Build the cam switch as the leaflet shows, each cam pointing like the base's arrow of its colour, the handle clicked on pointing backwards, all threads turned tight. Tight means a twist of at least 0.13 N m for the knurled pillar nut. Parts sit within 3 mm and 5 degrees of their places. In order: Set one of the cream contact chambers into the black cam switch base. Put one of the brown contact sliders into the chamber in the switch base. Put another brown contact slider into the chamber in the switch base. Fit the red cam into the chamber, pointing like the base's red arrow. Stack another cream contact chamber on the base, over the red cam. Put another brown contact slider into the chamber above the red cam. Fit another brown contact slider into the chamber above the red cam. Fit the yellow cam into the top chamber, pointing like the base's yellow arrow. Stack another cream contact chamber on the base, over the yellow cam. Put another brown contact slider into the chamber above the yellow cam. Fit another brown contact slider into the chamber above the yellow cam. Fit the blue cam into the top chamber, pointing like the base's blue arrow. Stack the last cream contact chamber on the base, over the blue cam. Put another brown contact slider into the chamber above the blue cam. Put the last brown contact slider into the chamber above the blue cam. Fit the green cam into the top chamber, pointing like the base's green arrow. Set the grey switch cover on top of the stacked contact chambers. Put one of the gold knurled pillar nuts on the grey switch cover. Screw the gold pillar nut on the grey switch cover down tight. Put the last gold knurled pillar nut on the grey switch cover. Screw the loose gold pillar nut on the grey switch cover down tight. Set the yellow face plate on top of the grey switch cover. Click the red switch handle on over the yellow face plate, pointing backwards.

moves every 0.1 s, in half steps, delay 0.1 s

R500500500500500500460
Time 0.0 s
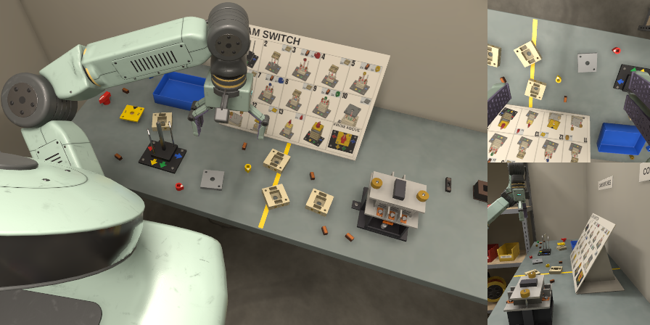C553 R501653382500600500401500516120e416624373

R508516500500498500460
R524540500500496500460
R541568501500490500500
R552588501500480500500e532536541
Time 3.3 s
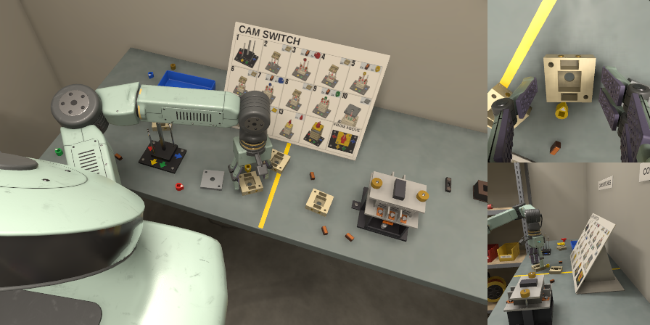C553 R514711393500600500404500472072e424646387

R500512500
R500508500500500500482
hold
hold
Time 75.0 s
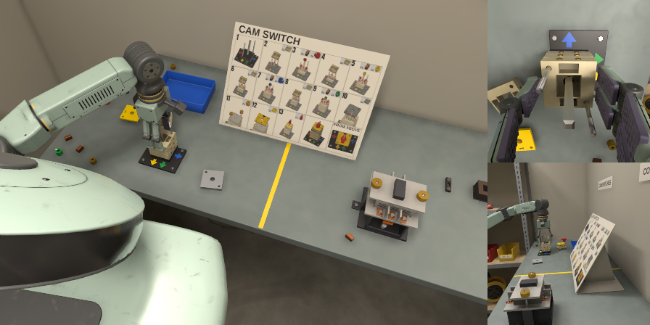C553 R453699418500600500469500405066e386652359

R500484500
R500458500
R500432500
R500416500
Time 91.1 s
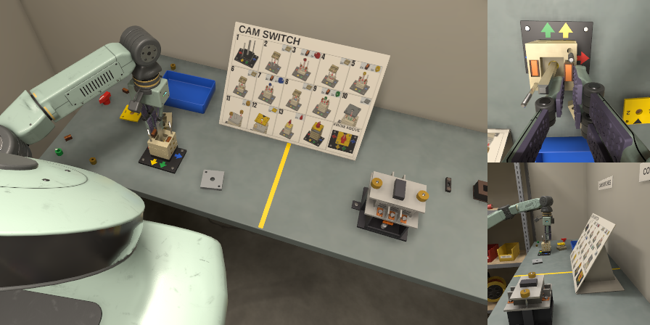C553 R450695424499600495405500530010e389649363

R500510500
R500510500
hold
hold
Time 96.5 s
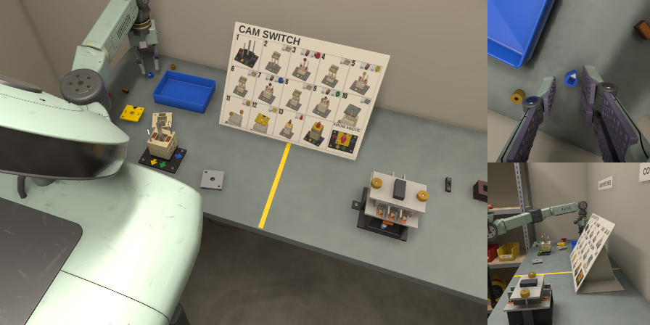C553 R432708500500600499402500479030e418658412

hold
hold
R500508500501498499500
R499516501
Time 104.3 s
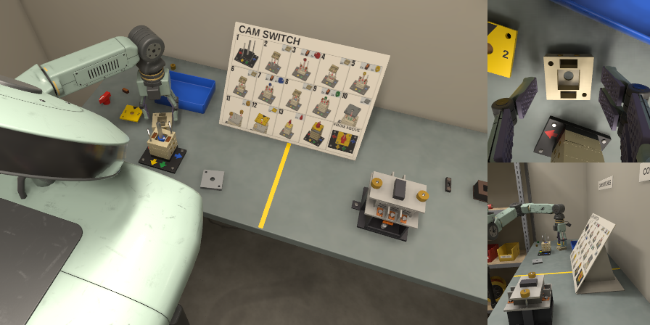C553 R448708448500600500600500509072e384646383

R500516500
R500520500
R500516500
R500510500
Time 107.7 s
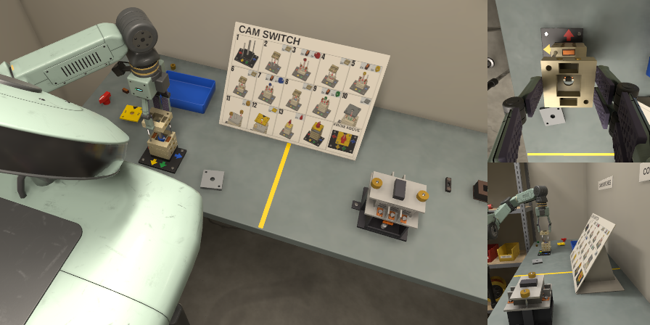C553 R453679419500600500532500595058e379636370

R500524500
R500534500
R500540500
R499544499
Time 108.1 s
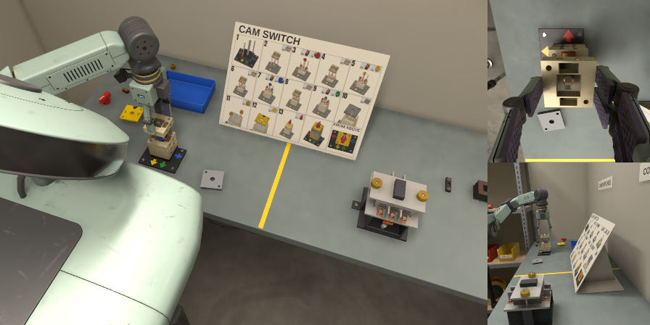C553 R453685419500600500532500595058e378639370

R499542499
R500532500
R500518500
hold
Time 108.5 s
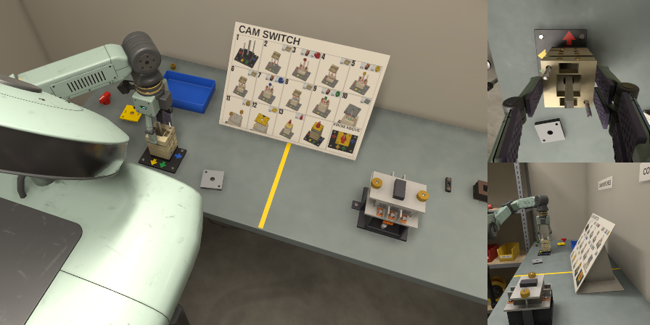C553 R453693419500600500532500595058e377642370

R500502500
hold
hold
R499502501500498500510
R499500501500498500508
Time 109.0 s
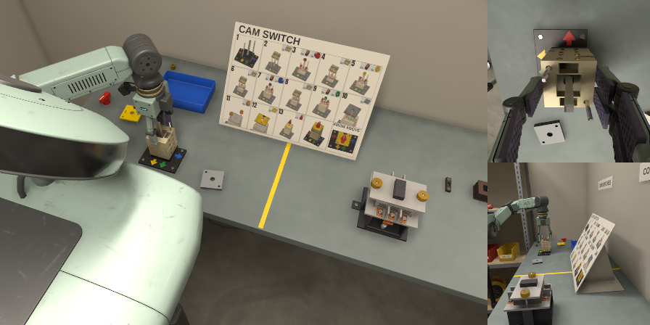C553 R453694418500600500532500595058e377642370

hold
R500500500
R501486499
R500458500e504488499
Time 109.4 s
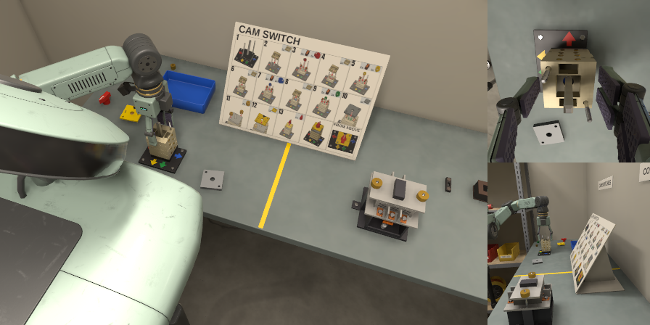C553 R453694419500600500531500595066e377642370

R499430501
R499414501
R489418521500502500460
R470440554500506500460
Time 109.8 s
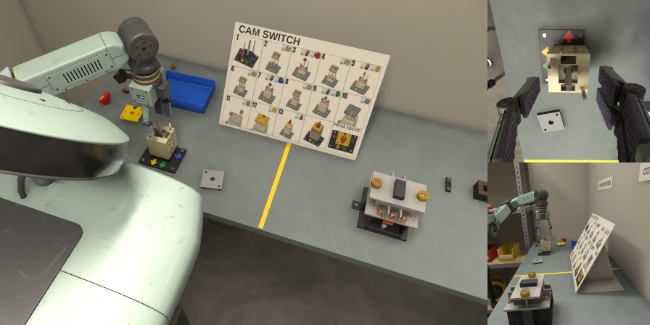C553 R453682419500600500531500595066e379637370

R452478581501508501460
R444520593500510503460
R443550595501512504466
R443564598501514504500
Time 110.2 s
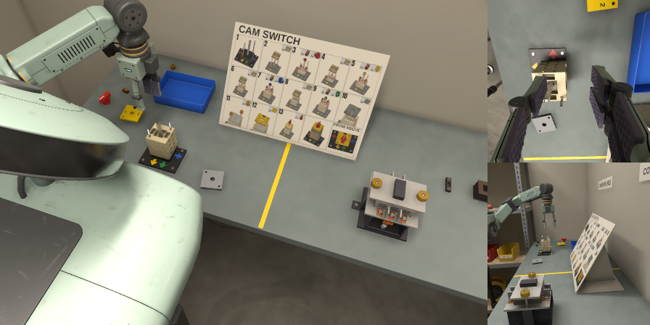C553 R445676432500600500536500593046e381637373

R443564595503512503500e504548534
R444564596503512503500
R444564596504512504500
R443566598504514504500
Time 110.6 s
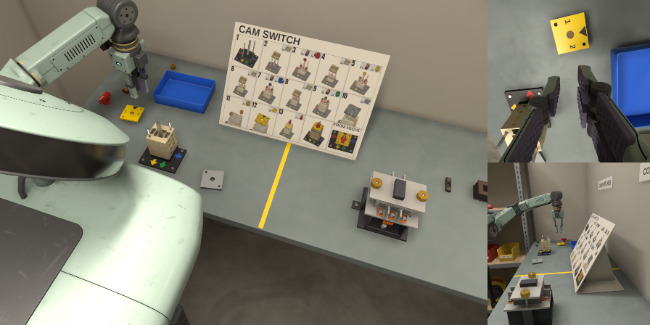C553 R433688452498600500544501590020e382646381

R443566595504512504500
R444566591504510502500
R452562578504508502500
R466558558
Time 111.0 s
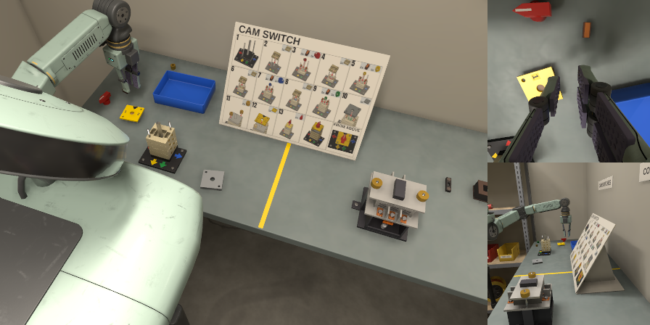C553 R422701471496600502551500586020e386653389

R481540533
R492522515
hold
hold
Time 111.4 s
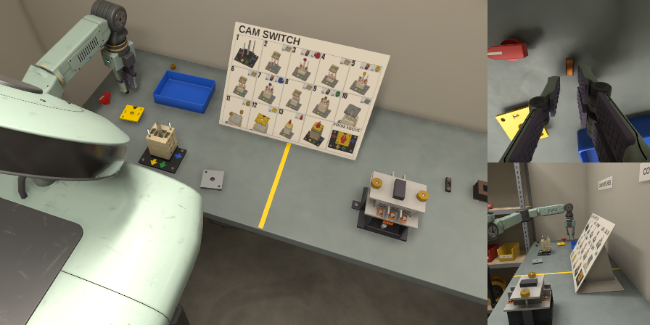C553 R417709479496600503553500585020e389658393

hold
R500510500
R500518500
R501522501
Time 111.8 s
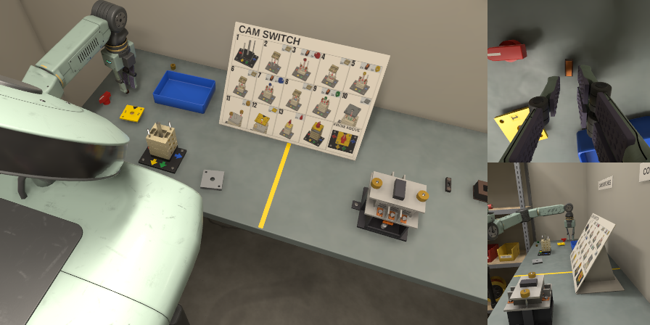C553 R417710479496600503553499585020e389658393

R501518501
R500512500
R500506500
R500502500
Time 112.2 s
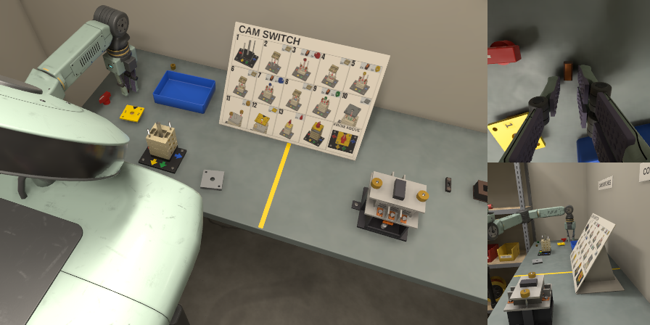C553 R417714479496600503553500585020e389660393

R500502500499500501489
hold
hold
hold
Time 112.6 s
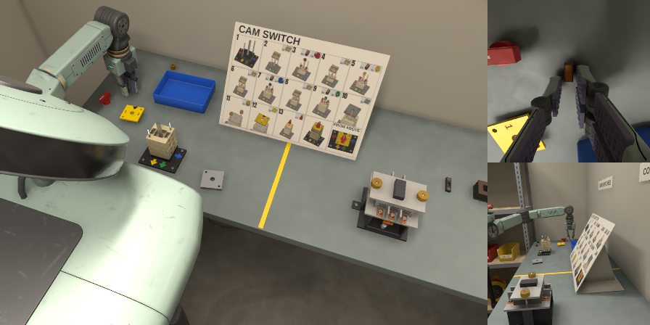C553 R417714479495600502553500585013e389660393

hold
hold
R502470496501502499500
R506440489501506499500
R520418468500516500500
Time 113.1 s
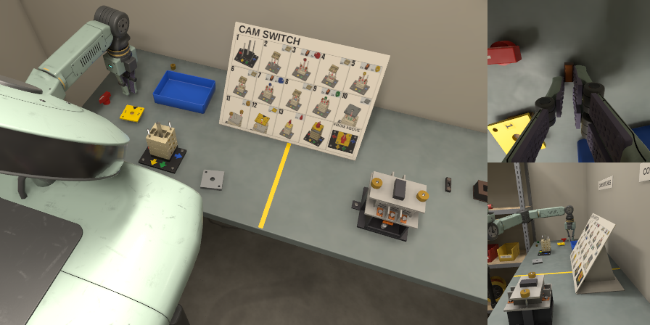C553 R417712479496600503553500585010e389659393

R535414444500530500500
R546426423500546500500
R553436409500556500500
R559448404499562501500
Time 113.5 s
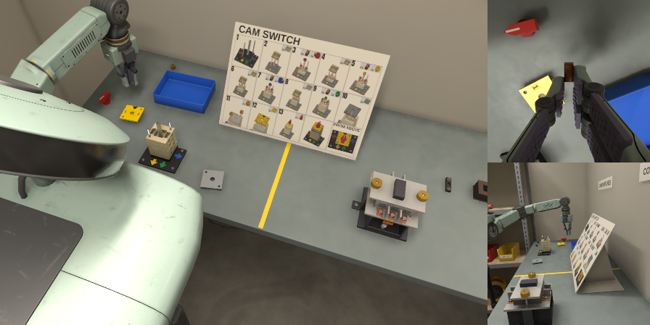C553 R423696469496600505569499572010e385650387

R560448400497564500500e480464456
R563450397497564500500e483458454
R564450394497564500500e485472462
R563452397497564500500e489486473
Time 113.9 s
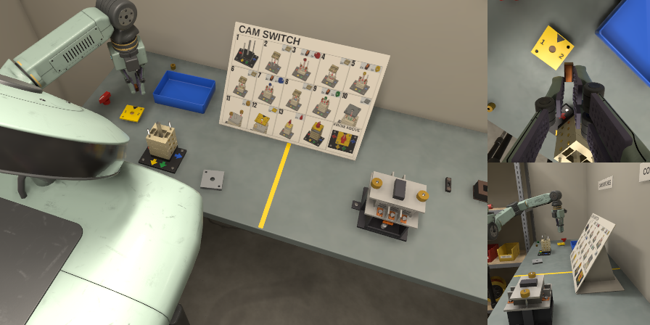C553 R435685449498600506593500537010e381643377

R562452401496564498500
R560452400497562500500
R560458403499558499500
R557484408499544499500
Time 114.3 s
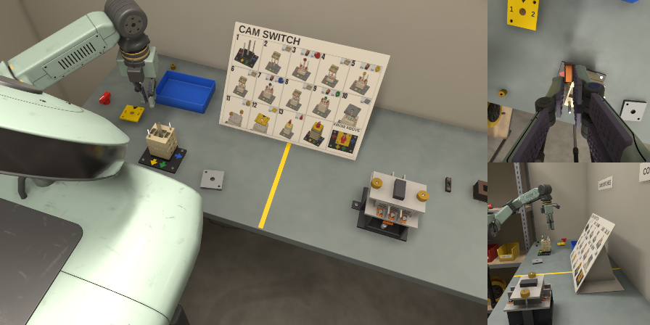C553 R448675428500600506600501493010e379641373

R551516419496530498500
R529552452
R511574485
R500578503499500499500
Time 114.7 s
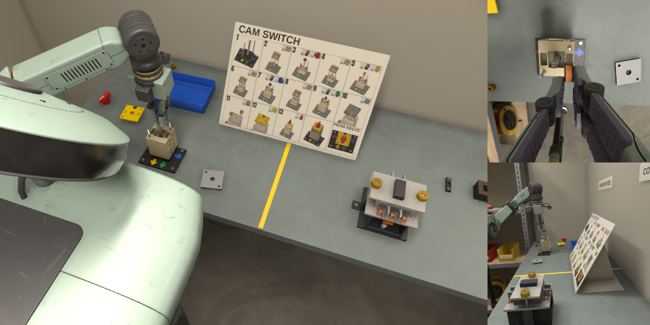C553 R457677413501600506595501470010e378642372

R498562507
R498534504
R499512501
hold
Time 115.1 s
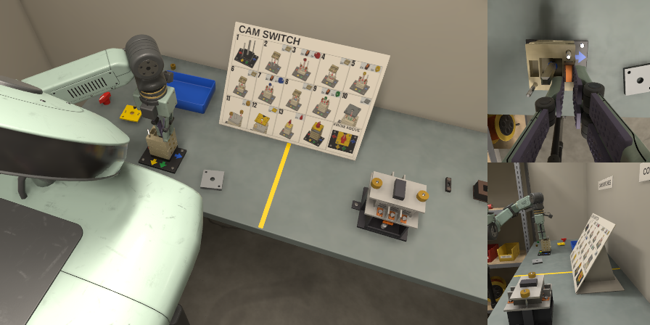C553 R457689414501600505595500470010e376648373

hold
R500502500
R499506499500502500500
R499510499
R499512499500502500500
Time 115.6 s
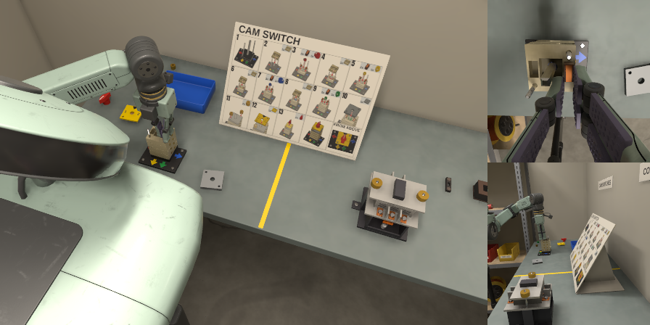C553 R457690413502600505595500470010e376648372

R499512499
R499510499
R500506500
hold
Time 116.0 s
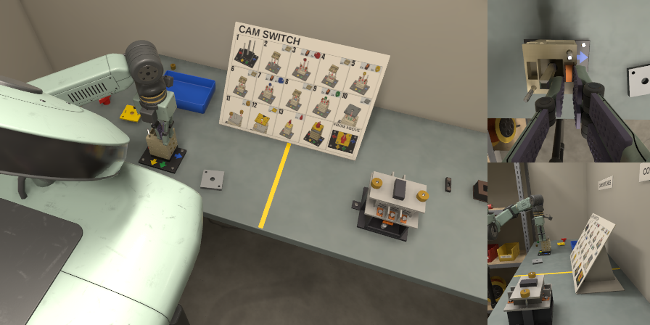C553 R457692413502600505595500469010e376650372

hold
R500500500500500500505
hold
hold
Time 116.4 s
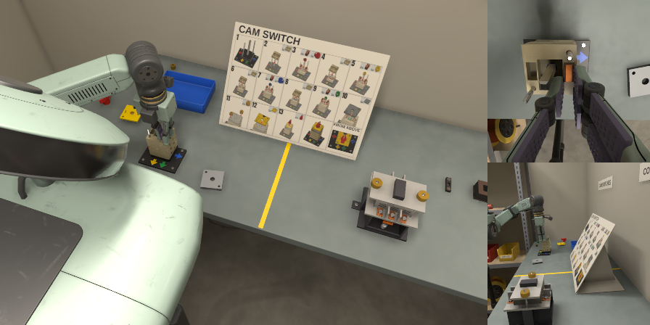C553 R457693413502600505595500469012e376650372

hold
R501498499
R502474496
R503444492
R500418494e511436482
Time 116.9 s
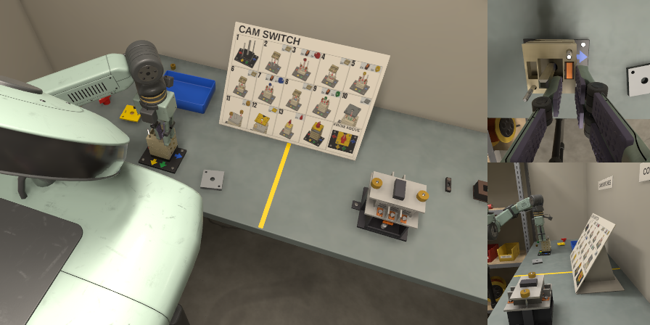C553 R457691413502600505595500469015e376649372

R489408499499502501505e511430474
R453430513499510501500
R414468524497518500500e476508452
R391512531496526501500e466516436
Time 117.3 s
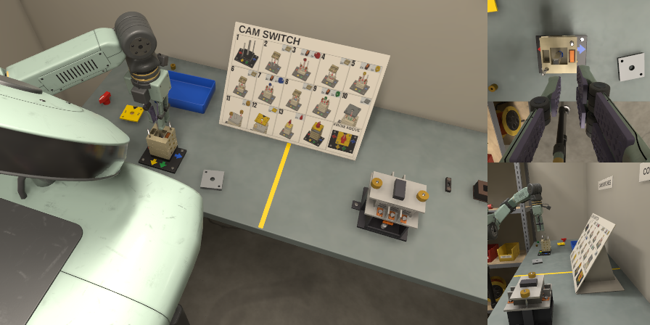C553 R453674413501600505594501466020e377639367

R385540531494530503500e470510430
R385554531496532504500e473518441
R383558535496532504500e479518449
R385558537496532504500e482518459
